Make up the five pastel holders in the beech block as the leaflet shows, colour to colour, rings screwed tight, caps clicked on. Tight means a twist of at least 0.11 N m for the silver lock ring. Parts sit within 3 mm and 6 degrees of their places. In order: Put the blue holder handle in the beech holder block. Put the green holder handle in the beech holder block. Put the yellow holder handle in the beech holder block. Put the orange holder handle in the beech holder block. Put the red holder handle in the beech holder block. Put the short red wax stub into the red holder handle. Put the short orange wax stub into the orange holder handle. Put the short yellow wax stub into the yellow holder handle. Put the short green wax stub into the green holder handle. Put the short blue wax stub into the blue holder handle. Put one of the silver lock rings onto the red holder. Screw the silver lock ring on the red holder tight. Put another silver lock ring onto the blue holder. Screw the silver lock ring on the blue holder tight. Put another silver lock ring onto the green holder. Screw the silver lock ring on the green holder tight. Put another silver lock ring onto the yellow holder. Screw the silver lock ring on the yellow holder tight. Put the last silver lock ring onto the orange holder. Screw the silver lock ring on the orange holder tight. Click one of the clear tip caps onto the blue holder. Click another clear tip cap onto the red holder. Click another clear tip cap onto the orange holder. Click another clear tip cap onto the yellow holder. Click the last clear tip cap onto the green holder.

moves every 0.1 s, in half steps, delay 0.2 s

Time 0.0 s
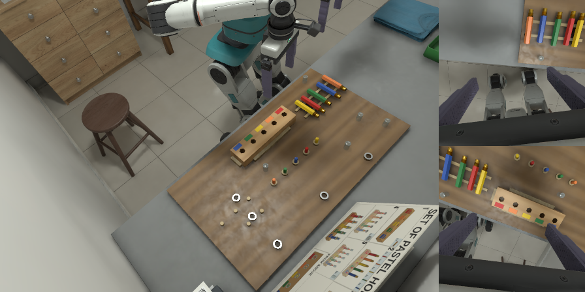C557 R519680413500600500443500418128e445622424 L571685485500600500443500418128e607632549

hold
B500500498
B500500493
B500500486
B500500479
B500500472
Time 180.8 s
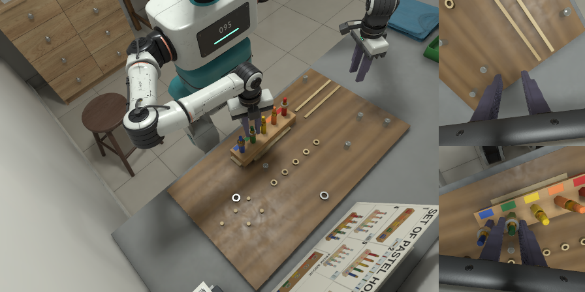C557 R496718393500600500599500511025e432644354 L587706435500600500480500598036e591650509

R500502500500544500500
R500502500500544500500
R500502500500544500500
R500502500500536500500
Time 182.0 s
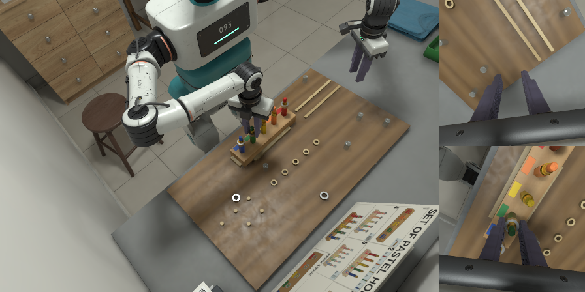C557 R496719393500600500589500455027e432643354 L587706435500600500480500598036e591650509

R500498500
R500480500
R498458498500496500500
R495440488500482500500
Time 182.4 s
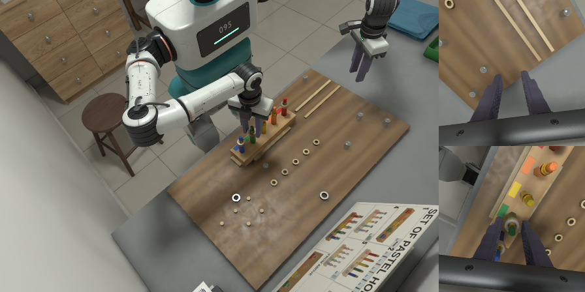C557 R496718393500600500589500454036e432643354 L587706434500600500480500598036e591650509

R492434477500464500500
R487454463500440500500
R484480451500420500504
R481504443500410500500e459516493
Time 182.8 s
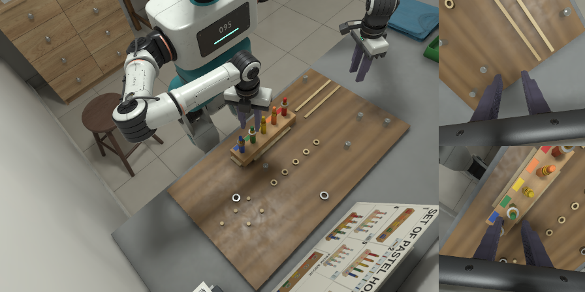C557 R494705388500600500598500480036e426639354 L587706435500600500480500598036e591650509

R481518441500406500500
R479530441498406500500
R479536441498404500500
R481536441500404500500
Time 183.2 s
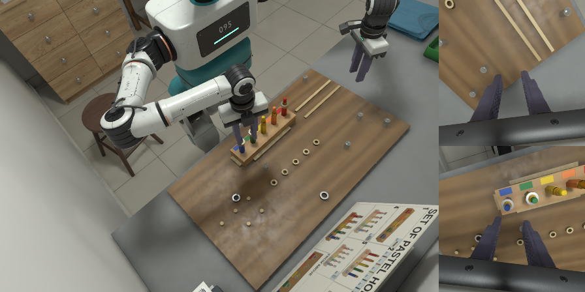C557 R490707377500600501592500540040e420642353 L587706435500600500480500598036e591650509

R481536441500404500500
R479538441498404500500e468518501
R479540441498406500500e474514502
R481540441500406500500
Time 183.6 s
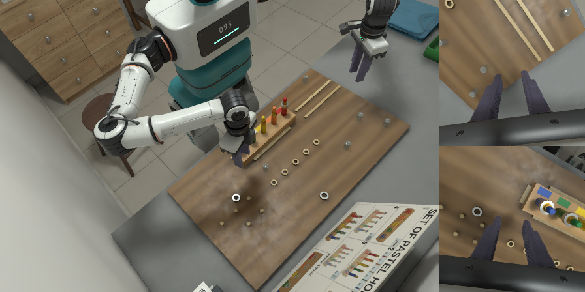C557 R485716363500600500534500594040e411650353 L587706434500600500480500598036e591650509

R481542443500404500500
R480548445500408498500
R482552447498414498500
R487550459498434500500
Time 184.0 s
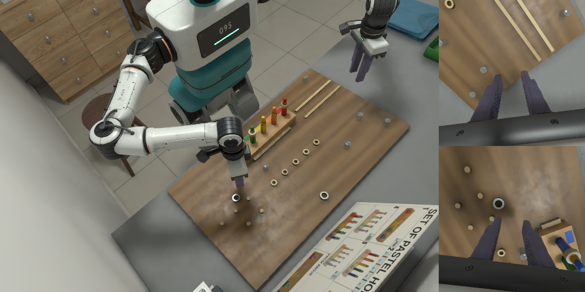C557 R481724352500600501473499596040e407653353 L587706434500600500480500598036e591650509

R492542475500456500500
R495530486500476500500
R498518494
hold
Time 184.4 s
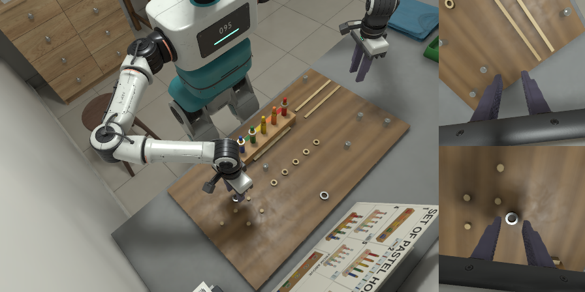C557 R478735344500600501434499575040e405658353 L587706434500600500480500598036e591650509

hold
hold
R500514500
R500530502e504504500
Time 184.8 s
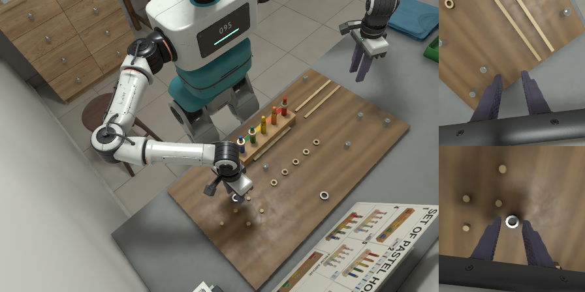C557 R478736343500600500433500575040e405659353 L587706435500600500480500598036e591650509

R500530502
R500518500498500498478
hold
R500502500500500500500
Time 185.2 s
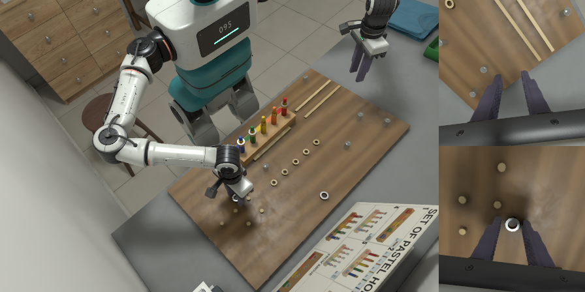C557 R478741344500600500433500575040e405660353 L587706434500600500480500598036e591650509

hold
hold
hold
hold
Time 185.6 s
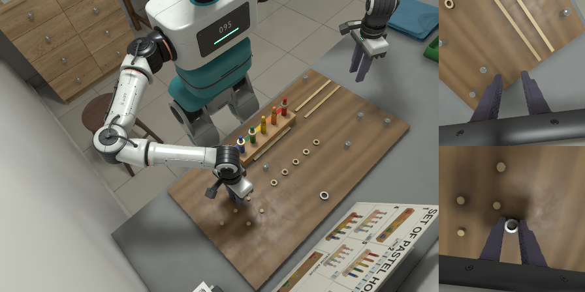C557 R478742344500600500433500575025e405660353 L587706435500600500480500598036e591650509

hold
R505482508500488500504
R510462519500474500500
R519448541500448500500
R529442560500424500500
R534440570500410502500
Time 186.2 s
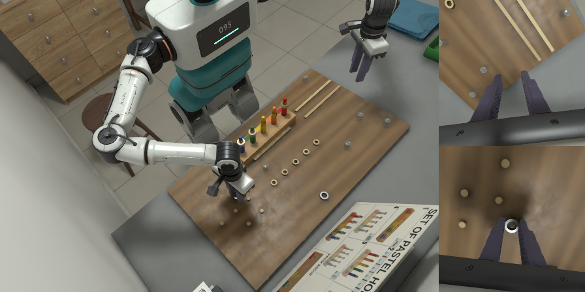C557 R479738346500600500427500568025e405659353 L587706434500600500480500598036e591650509

R536442573500406502500
R536444573500404500500e546470498
R534446574502404502500
R534446574502406502500
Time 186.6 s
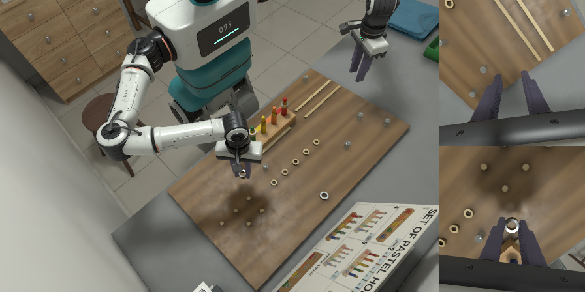C557 R487725360500600499401500510025e412654352 L587706435500600500480500598036e591650509

R536448573502406500500
R536448573500404500500
R536446571500404500500
R536450573500404500500e565472515
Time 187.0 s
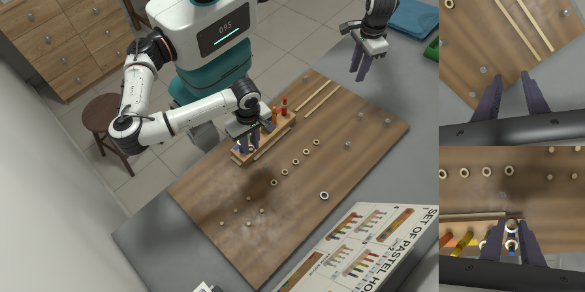C557 R494713376500600500419500441025e423648353 L587706434500600500480500598036e591650509

R536456571502406500500e564476517
R533470568500410502500e564484519
R531488562500420500500
R522512544500442500500
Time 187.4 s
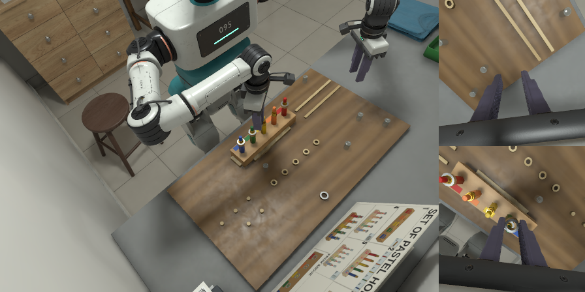C557 R503701394500600500487500401025e441642357 L587706435500600500480500598036e591650509

R512530525502466500500
R505528512502484500500
R502518504
R500512500
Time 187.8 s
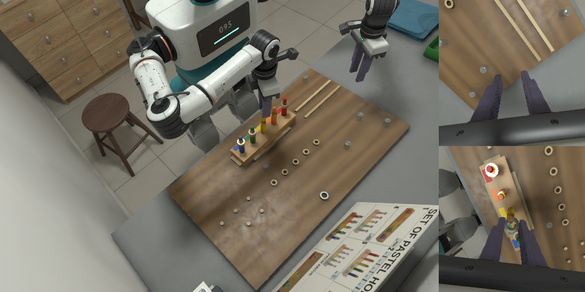C557 R507703402499600499524500403025e447644358 L587706435500600500480500598036e591650509

R500508500
R500504500
R500504500
hold
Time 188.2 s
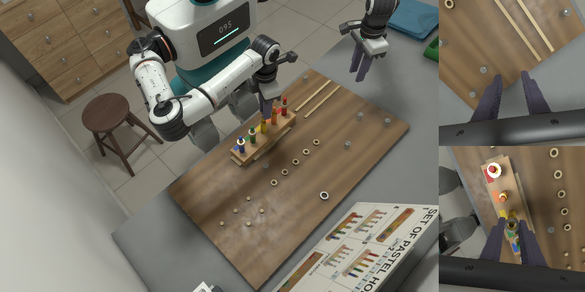C557 R508706402500600500526500403025e447646358 L587706435500600500480500598036e591650509

hold
hold
R496502498498500506500
R492506497495500516500
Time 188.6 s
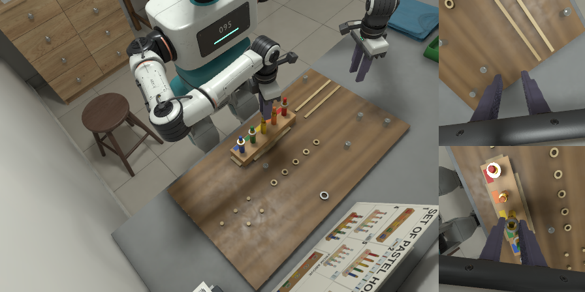C557 R508707402500600500526500403025e447646358 L587706435500600500480500598036e591650509

R490508497494500523500
R494508498495500516500
R498510498496500506500
R500512498
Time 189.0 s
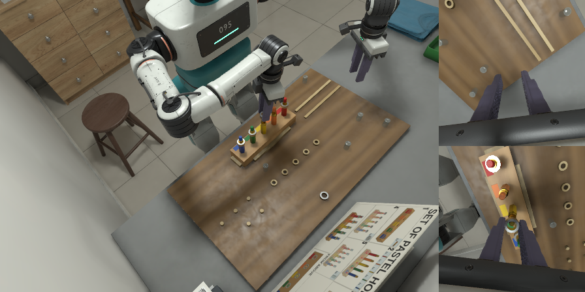C557 R506708402488599497526500403025e452646360 L587706435500600500479500598036e591650509

R500512500500500500500
R500512502
R500512500500500502500
R500512500
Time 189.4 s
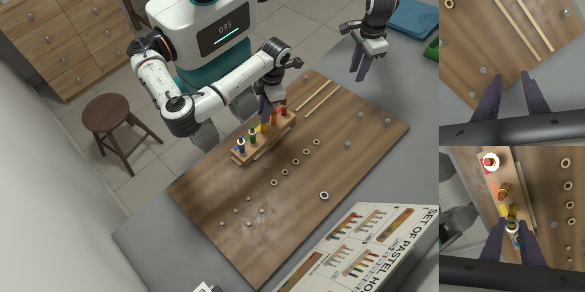C557 R506711402486599496526500403025e454646361 L587706434500600500480500598036e591650509

R500510500
R500510500
R502512500
R502512500
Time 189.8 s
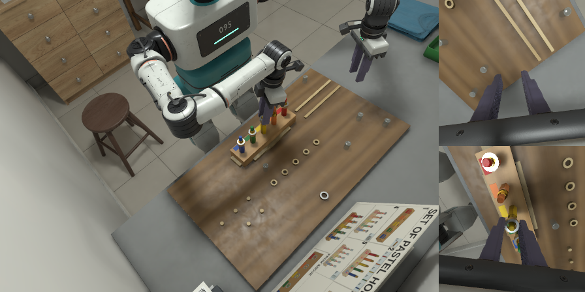C557 R506713402485599496526500403025e454648361 L587706434500600500480500598036e591650509

R502512502
R500510502
R500508500501500492500
R498506498505500484500
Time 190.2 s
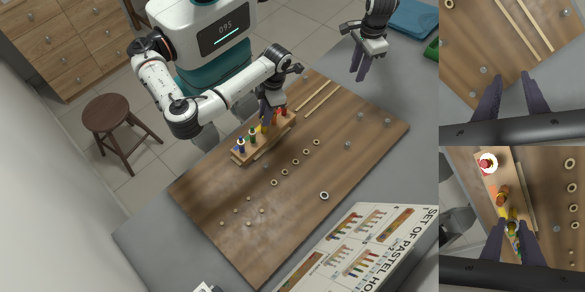C557 R506716402485599496526500403025e455650361 L587706435500600500480500598036e591650509

R498504498506500479500
R498504500507500481500
R500506500503500490500
R500506500
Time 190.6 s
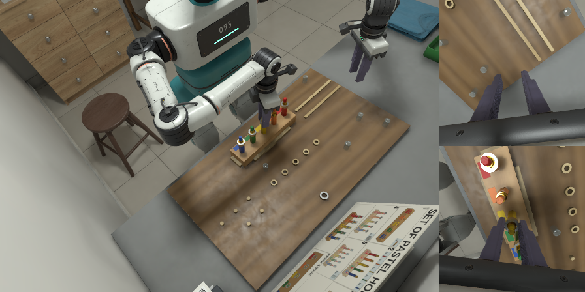C557 R506717402497600499526500403025e448651358 L587706434500600500480500598036e591650509

R500504500
hold
hold
hold
R500504500500548500500
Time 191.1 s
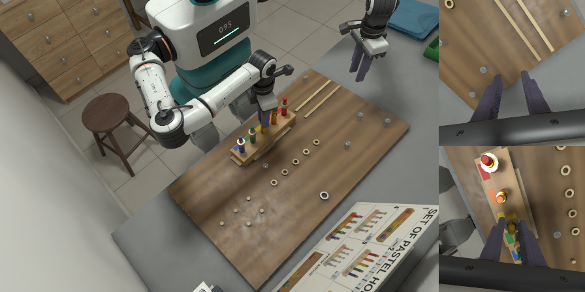C557 R506718402500600500526500403025e445652357 L587706435500600500480500598036e591650509

R500504500500598500500e500494500
R500504500500618500500
R500504500500620500500
R500504498500620500500
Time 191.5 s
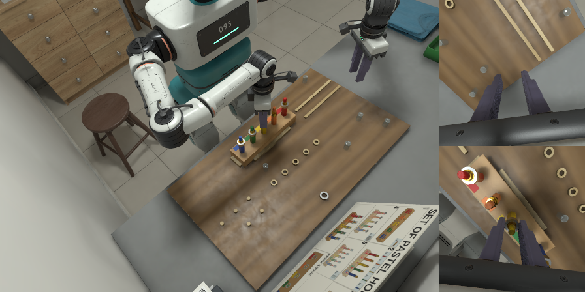C557 R506718402500600500480500402025e445651357 L587706435500600500480500598036e591650509

R498504498502618500500e496490500
R498504498500618500500
R498504500500620500500
R500504500500620500500
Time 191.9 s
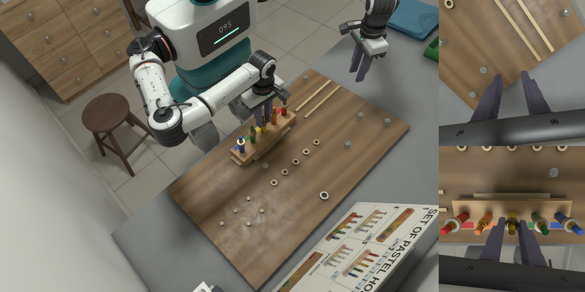C557 R506718402501600500407500464025e445649357 L587706435500600500480500598036e591650509

R500504498500620502500
R498504498502620502500
R498504500500620500500
R498504500500618500500
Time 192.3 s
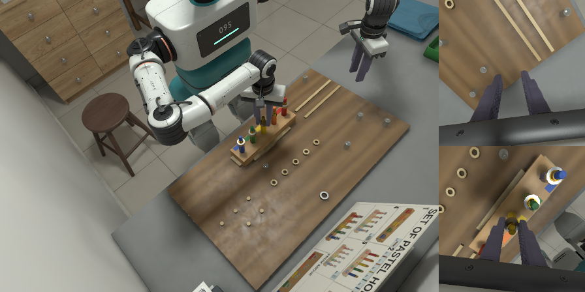C557 R506718402500600500409500541025e445649357 L587706435500600500480500598036e591650509

R498504500500618500500e498488500
R498504500500620502500
R498504500500620502500
R498504500500620500500
